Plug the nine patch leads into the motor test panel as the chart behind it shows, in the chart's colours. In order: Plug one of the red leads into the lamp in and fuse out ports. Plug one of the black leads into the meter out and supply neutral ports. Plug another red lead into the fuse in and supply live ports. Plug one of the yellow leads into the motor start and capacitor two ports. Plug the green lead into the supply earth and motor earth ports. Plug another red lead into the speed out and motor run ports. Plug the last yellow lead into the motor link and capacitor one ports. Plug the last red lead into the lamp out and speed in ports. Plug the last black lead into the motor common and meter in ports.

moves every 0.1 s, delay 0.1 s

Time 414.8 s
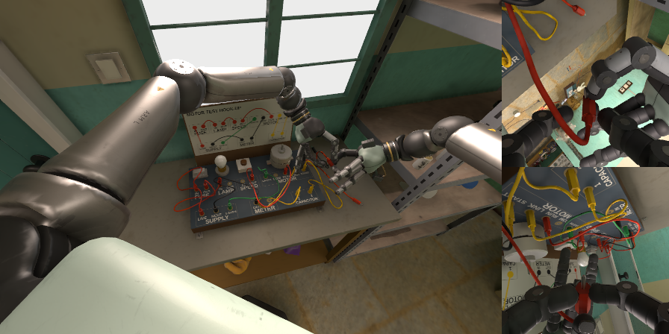C550 R570626352416553512476483404007t500485629i523597634m500510630r477592637e626562266 L567621355556562444571430492021t500520645i523400631m500481647r477398629e469552340 E522550

hold
Lt500498500i500498498m500502500
L499499499t500495500m500505500
Lt500495500m500505500
Lt500495500m500506500
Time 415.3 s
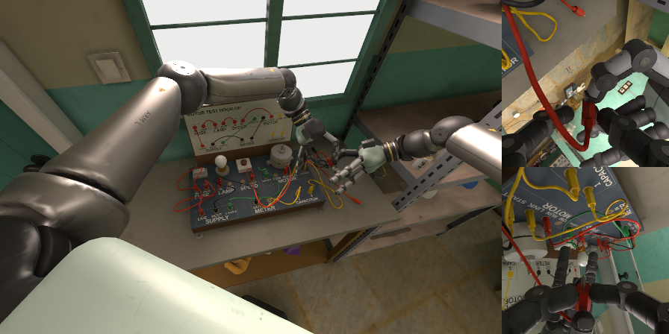C550 R570626352416553512476483404007t500485629i523597634m500510630r477592637e626562266 L567622355556562444571430492018t500519645i523400632m500483647r477398629e470552339 E522550

Lt500495500m500506500
Lt500495500m500506500
Lt500499499m500502499
Lt500489495i500499499m500518491r500502502
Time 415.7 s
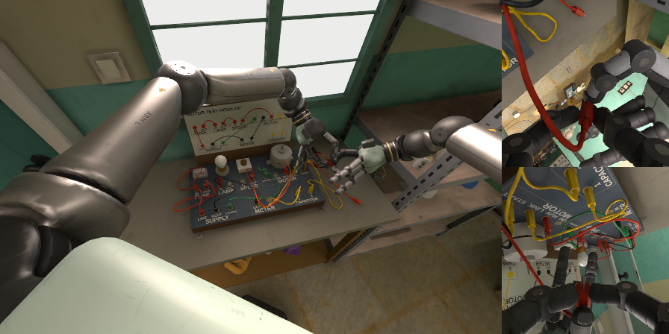C550 R570626352416553512476483404007t500485629i523597634m500510630r477592637e626562266 L567622355556562444571430492009t500515645i523401632m500488648r477398629e470552339 E522550

Lt500479489i500501501m500532481r500504504
Lt500472484i500505504m500539472r500506505
Li500506505m500538473r500506505
Li500506505m500539473r500506505
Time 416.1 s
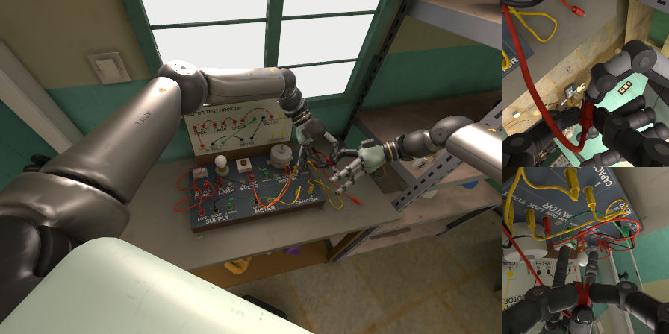C550 R570626352416553512476483404007t500485629i523597634m500510630r477592637e626562266 L568622355556562444571430492005t500513644i523404635m500490646r477402633e470552339 E522550

Li500505504r500507505
Li500504503r500507505
Lr500507504
Li500502501r500507504
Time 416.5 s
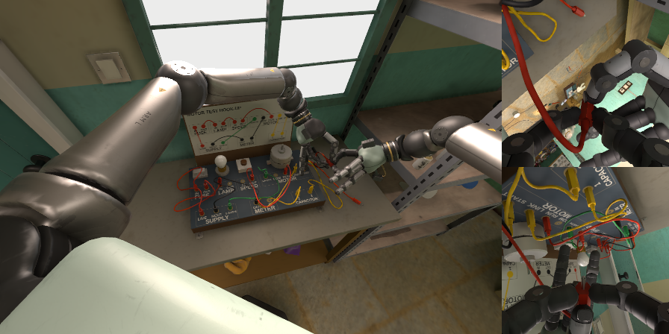C550 R570626352416553512476483404007t500485629i523597634m500510630r477592637e626562266 L568622355556562444571430492005t500513644i523409639m500490646r477409638e470552339 E522550

hold
Lr500507504
L498498499i500503502
hold
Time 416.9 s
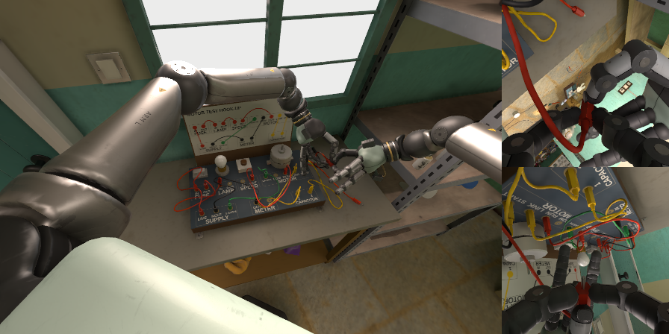C550 R570626352416553512476483404007t500485629i523597634m500510630r477592637e626562266 L568622355556562444571430492005t500513644i523412640m500490646r477416642e470552339 E522550

hold
Rm500495498
Rt500502499m500498499 Li500500499r500501500
Rt500499500m500501500
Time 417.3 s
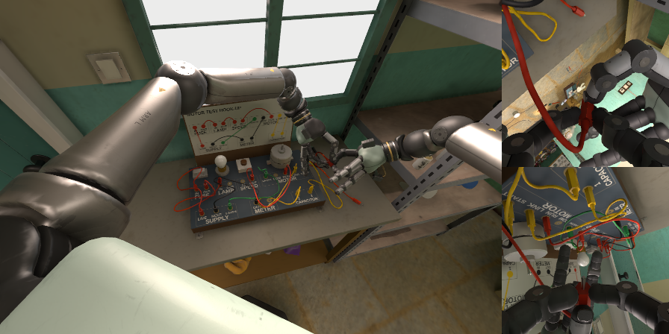C550 R570626352416553512476483404007t500485629i523597634m500510631r477592637e626562266 L567622355556562444571430492005t500513644i523414642m500490646r477420644e470552339 E522550

Li500501500r500501500
Rt500499500 Li500505502r500502501
Rt500498500m500501500
Rt500497500m500502500 L499499499i500506503
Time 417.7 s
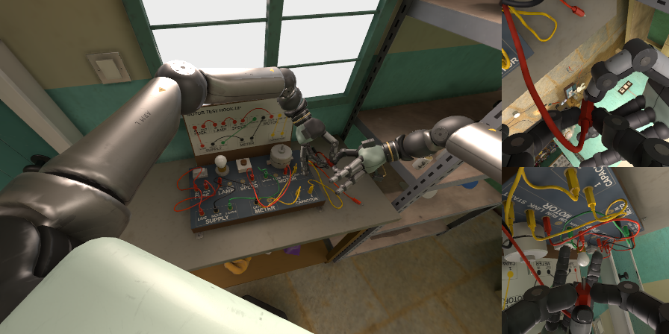C550 R570626352416553512476483404010t500484629i523597634m500511631r477592637e626562266 L567622355556562444571430492005t500513644i523417643m500490646r477421645e470552339 E522550

Rt500494500i500501499m500507500r500502499
Rt500495500i500503497m500507500r500506496
Rt500498500i500504496r500507494
Ri500504497r500506495
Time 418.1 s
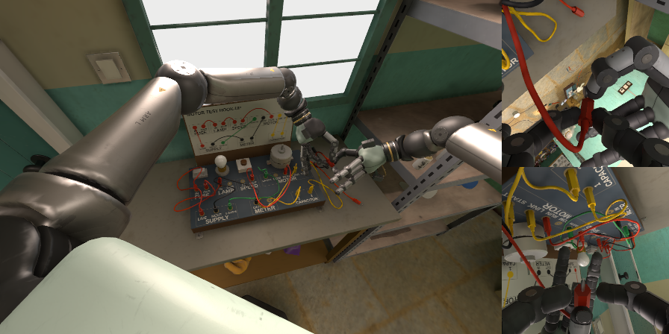C550 R570626352416553512476483404021t500479629i523597634m500518631r477598634e626562266 L567622355556562444571430492005t500513644i523422645m500490646r477422645e470552339 E522550

Ri500507494
Ri500504497
Ri500503497r500504496
Rr500503497
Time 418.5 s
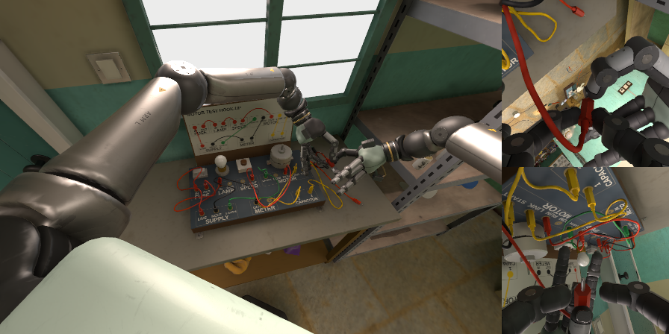C550 R570626352416553512476483404022t500479629i523601630m500519631r477600632e626562266 L567622355556562444571430492005t500513644i523422645m500490646r477422645e470552339 E522550

hold
hold
R508502496 L494494503
R518505493499500499500 L490489507
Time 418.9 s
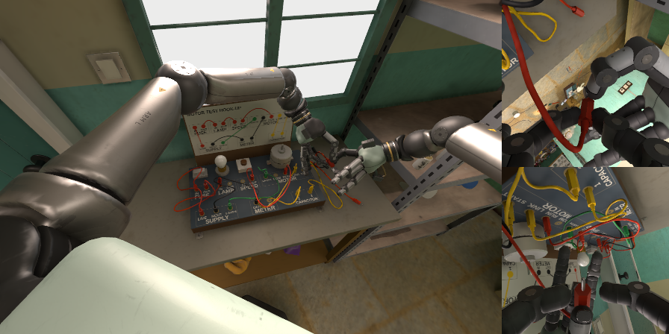C550 R570626352416553512476483404022t500479629i523602629m500519631r477600632e626562266 L567621355556562444571430492005t500513644i523422645m500490646r477422645e470552339 E522550

R522506492496501494500 L489487509
R520506493493503488500 L490490507
R520508494493504485500 L493494504
R522511493492504484500 L496497501
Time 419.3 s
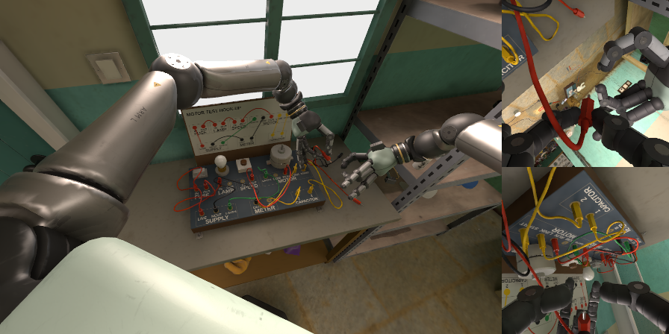C550 R580630349423563510471479406022t500479629i523603629m500519631r477600632e627559266 L563617359556562445571430492005t500513644i523422645m500490646r477422645e468549340 E522550

R524513493492504484500
R525515494492504484500
R524518493493504484500
R523519494493504484500
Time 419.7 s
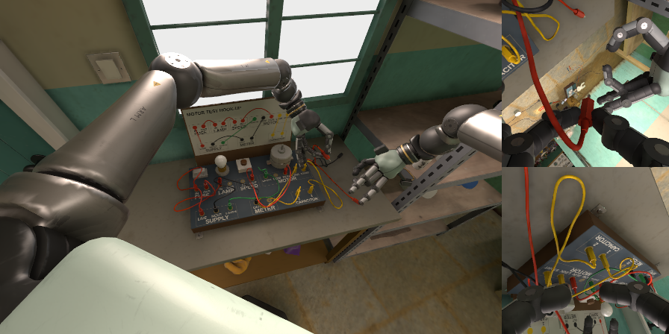C550 R591636347440580506461477411022t500479629i523603629m500519631r477600632e625553268 L563617359556562444571430492005t500513644i523422645m500490646r477422645e468549340 E522550

R522520494494505484500
R519521495494506484500
R516524495494505483500
R514525496495505483500e484501514
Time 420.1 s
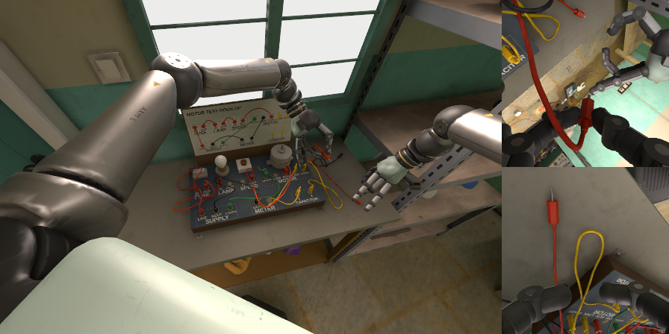C550 R601646345460592501449479417022t500479629i523603629m500519631r477600632e622552271 L563617359556562444571430492005t500513644i523422645m500490646r477422645e468549340 E522550

R511523497496506483500
R508521498496506484500
R504521498496506484500 L499499498
R502519498497506485500
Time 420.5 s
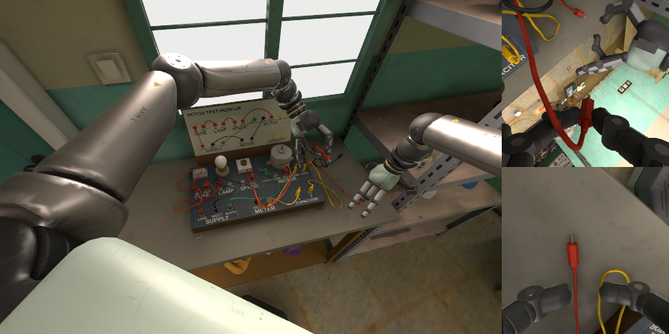C550 R606658344486599496437488423022t500479629i523603629m500519631r477600632e615554277 L563617359556562444571430492005t500513644i523422645m500490646r477422645e468549340 E522550

R501520498498504490500
R501519498499501496500
R500512498
hold
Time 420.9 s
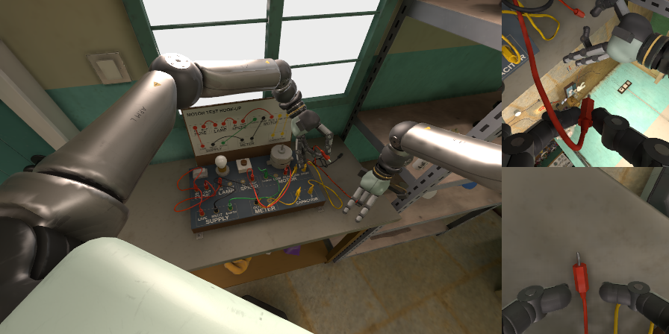C550 R607666343495600495434493426022t500479629i523603629m500519631r477600632e612558280 L563617359556562444571430492005t500513644i523422645m500490646r477422645e468549340 E522550

hold
hold
hold
R499505499500499500500
R499511499500498500500
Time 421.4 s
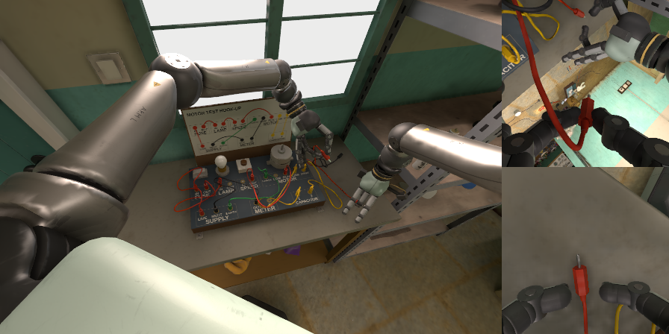C550 R607666343495600495434493426022t500479629i523603629m500519631r477600632e612558280 L563617359556562444571430492005t500513644i523422645m500490646r477422645e468549340 E522550

R499513499
R500511499
R500509498
R499506498
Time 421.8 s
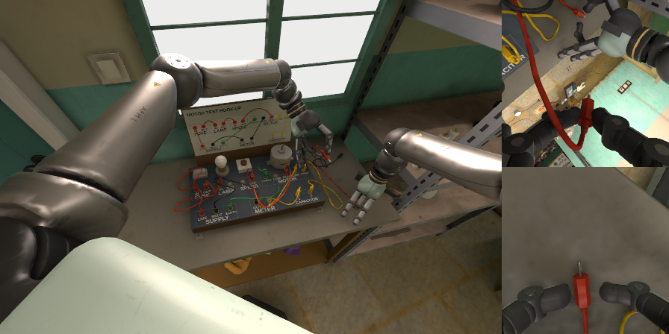C550 R607671344495600494435493424022t500479629i523603629m500519631r477600632e610562281 L563617359556562444571430492005t500513644i523422645m500490646r477422645e468549340 E522550

R499503498
hold
hold
Rt500504500m500496500
Rt500505500m500495500
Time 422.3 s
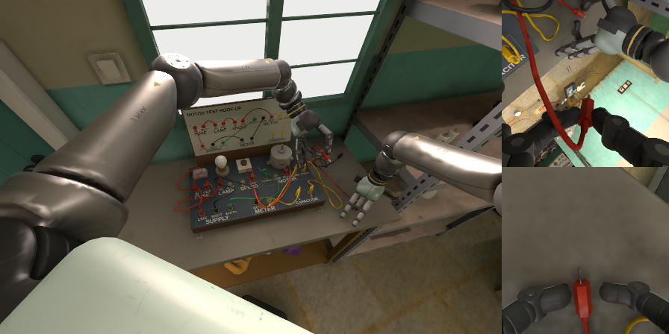C550 R607673343495600495435493424022t500479629i523603629m500519631r477600632e609563281 L563617359556562444571430492005t500513644i523422645m500490646r477422645e468549340 E522550

Rm500495500
Rt500504500m500495500
Rt500503500m500495500
Rt500503500m500495500
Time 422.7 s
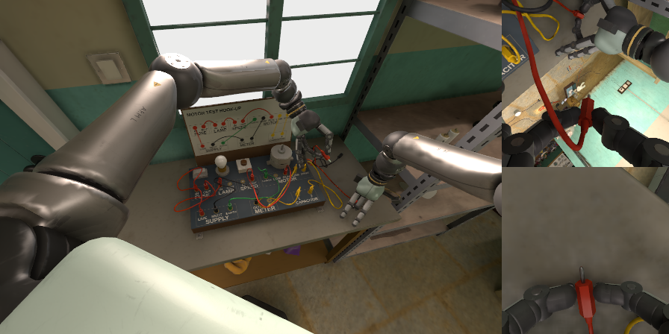C550 R607673344495600495435493424011t500484630i523603629m500513631r477600632e609563281 L563617359556562444571430492005t500513644i523422645m500490646r477422645e468549340 E522550

Rt500500499m500498499
Rt500502498i500496503m500496497r500501499
Rt500502497i500494505m500495496r500498502
Rt500504498i500494505m500494497r500496503
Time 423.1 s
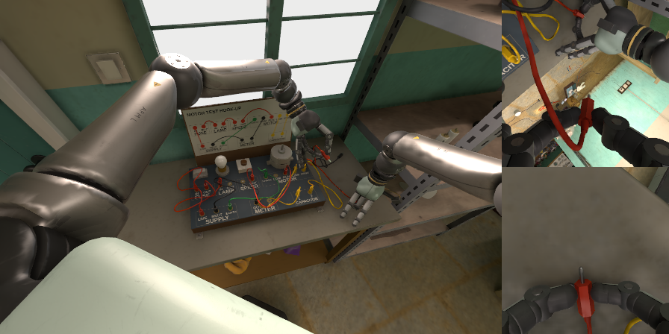C550 R607673344495600495435493424009t500485629i523601631m500512631r477599632e609563281 L563617359556562444571430492005t500513644i523422645m500490646r477422645e468549340 E522550

R499498498i500494505r500496503
R499495498i500494505r500497503
R499491499i500493505r500495503
R500490498i500494504r500496503
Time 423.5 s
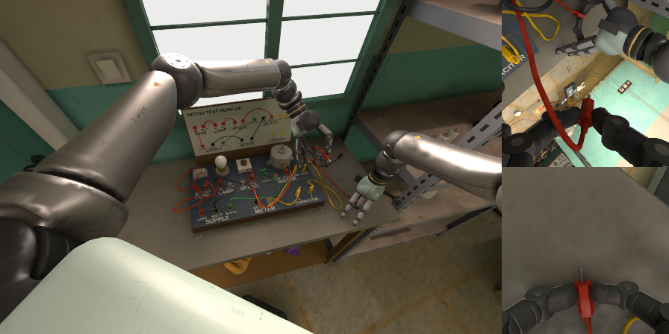C550 R607672343495600495435493424008t500485629i523594636m500511631r477595636e609563281 L563617359556562444571430492005t500513644i523422645m500490646r477422645e468549340 E522550

R500489498r500499501
R500488499i500496502
R499490499
Ri500497502
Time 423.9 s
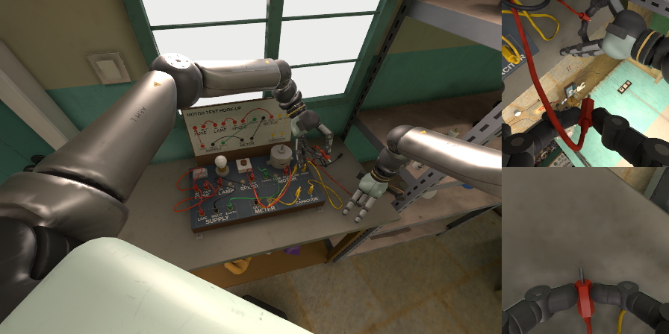C550 R607668344495600495435493424008t500485629i523588640m500511631r477592638e611560280 L563617359556562444571430492005t500513644i523422645m500490646r477422645e468549340 E522550

hold
hold
R498488498i500503498r500502498 L489496499499496506500
R497475497500499501500i500506496r500504497 L478494499498491513500
R493464495497494504500i500507495 L468491498499488516500
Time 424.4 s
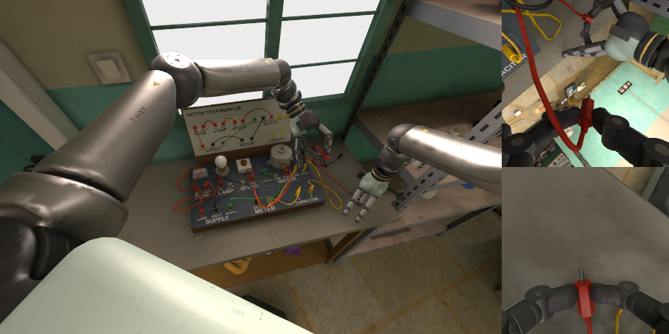C550 R607666343495600494435493424008t500485629i523586641m500511631r477593637e611558280 L562617359555563445573432495005t500513644i523422645m500490646r477422645e467548340 E522550

R487460491494489508500i500506496r500505496 L462491498499488516500
R477460487493487510500i500505497r500504497 L455491499498488515500
R469462482493487511500 L450492500498488515500
R461468477493487512500e496481501 L448492499499487515500
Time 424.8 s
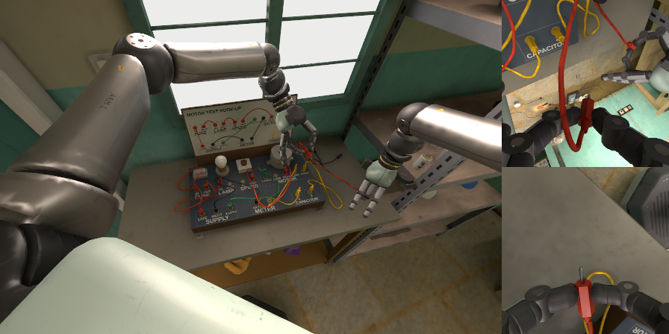C550 R601650340486598487447482417008t500485629i523594636m500511631r477596635e612549280 L546614360548574453586450511005t500513644i523422645m500490646r477422645e453541341 E522550

R456474474493487512500i500501499r500502498e495480501 L448494499500487515500
R454481474494488512500e494487502 L448496499500487514500
R451485475494488513500e493494504 L447498499500486514500
R449487479495488514500 L447503499500485513500
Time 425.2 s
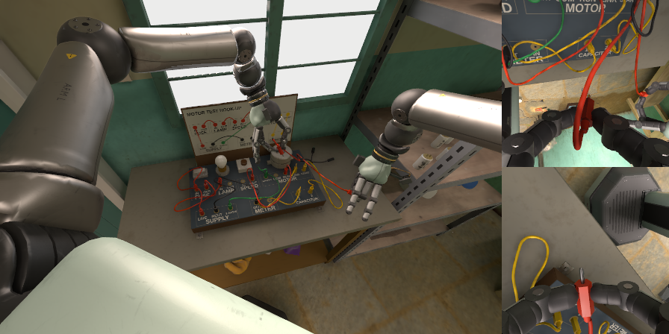C550 R584638331474593475468467411008t500485629i523596635m500511631r477597634e612540279 L524611361540583461591469529005t500513644i523422645m500490646r477422645e437535338 E522550

R449487485496488514500e485499510 L450506499501486513500
R447488488496488514500e479497513 L451513499501485513500
R447487491496489514500 L455519500502485512500
R447487494497490514500 L461530499502485512500
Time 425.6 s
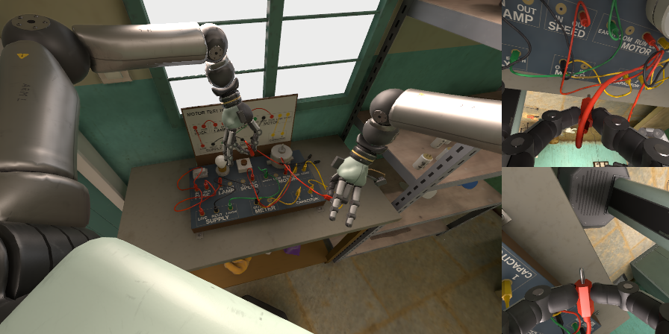C550 R561632324462584462492457410008t500485629i523596634m500511631r477595636e608539282 L501615361531590471586486549005t500513644i523422645m500490646r477422645e421534334 E522550

R447488497497490515500 L469537498502485511500
R447488499497490516500 L478542498503484511500
R447488500498491516500 L485542499504484510500
R449488501499492516500 L492539498504484510500
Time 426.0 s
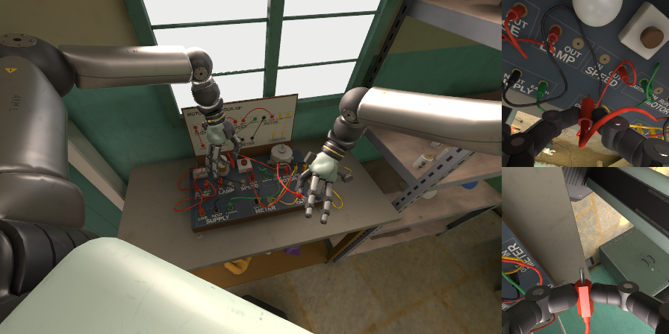C550 R537627322451573452516453413008t500485629i523596634m500511631r477595636e597541288 L487630361522596480573498568005t500513644i523422645m500490646r477422645e414540332 E522550

R452488502499492516500 L497533498504485509500
R455490503499492517500 L499528497503490506500
R462492503499492517500 L499521498
R469493502500493517500 L500512499
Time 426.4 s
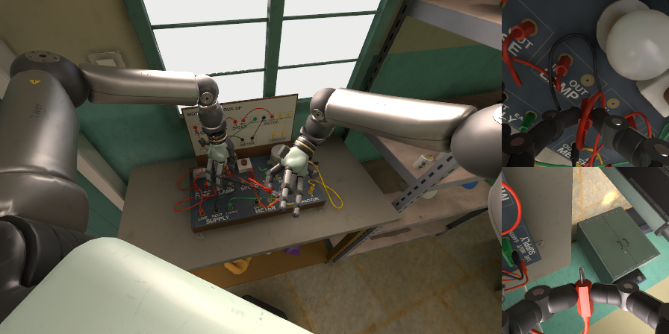C550 R516622324442559444538458417008t500485629i523596634m500511631r477595636e584546293 L484646361513598488558502581005t500513644i523422645m500490646r477422645e416546333 E522550

R477495501500494516500
R488497500500497510500
hold
hold
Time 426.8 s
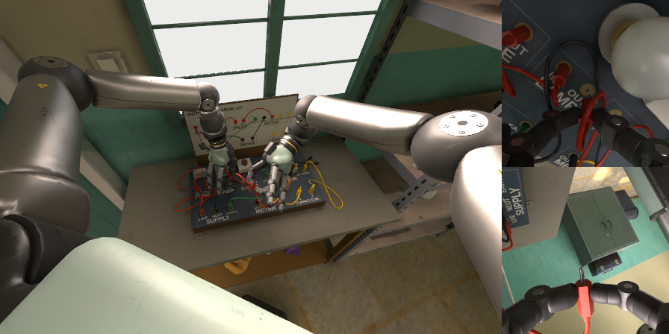C550 R505619325436545438553467422008t500485629i523596634m500511631r477595636e576550295 L484649361513599489558502581005t500513644i523422645m500490646r477422645e417548334 E522550

hold
hold
hold
R502499498 L501499499
L502499498
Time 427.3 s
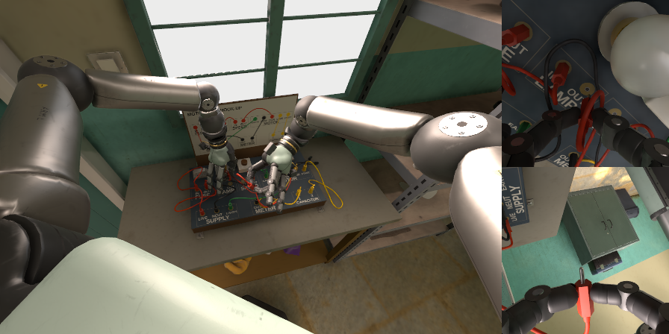C550 R505619325436545438553467422008t500485629i523596634m500511631r477595636e576550295 L484649361513599489558502581005t500513644i523422645m500490646r477422645e417548334 E522550

L502499498
R501499497
hold
hold
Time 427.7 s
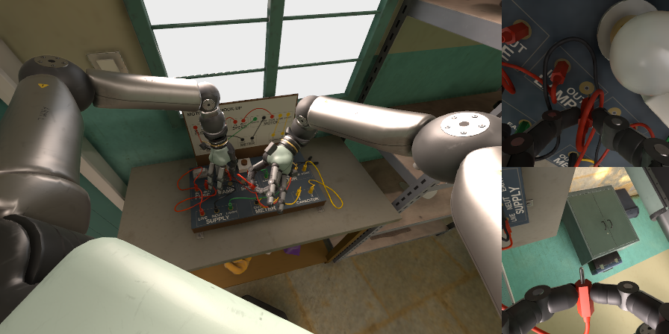C550 R506619325436545438553467422008t500485629i523596634m500511631r477595636e577550295 L484649361513599489558502581005t500513644i523422645m500490646r477422645e417548334 E522550

L500503500496500502500
L500506500493500503500
hold
L500501499
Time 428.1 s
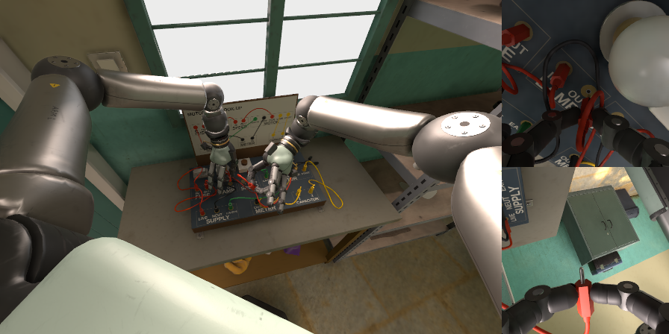C550 R506619325436545438553467422008t500485629i523596634m500511631r477595636e577550295 L484651362510598483558508581005t500513644i523422645m500490646r477422645e420548335 E522550

hold
hold
hold
hold
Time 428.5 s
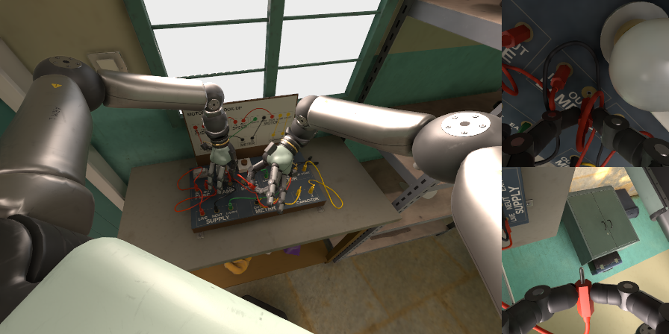C550 R506619325436545438553467422008t500485629i523596634m500511631r477595636e577550295 L484651362510598483558508581005t500513644i523422645m500490646r477422645e421549336 E522550

L501501498
L501502498
L501502498
L501502498
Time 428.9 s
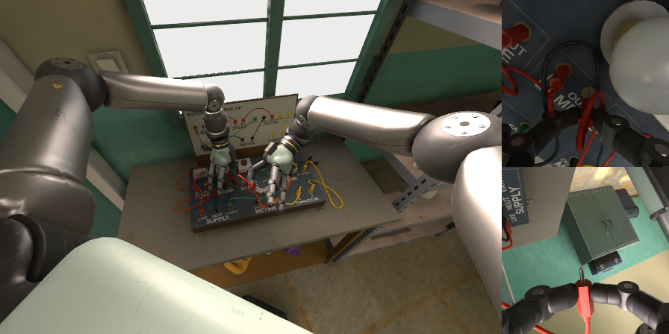C550 R506619325436545438553467422008t500485629i523596634m500511631r477595636e577550295 L484652361510598483558508581005t500513644i523422645m500490646r477422645e421549336 E522550

L500504498
L500505499
L500507499
L500508499
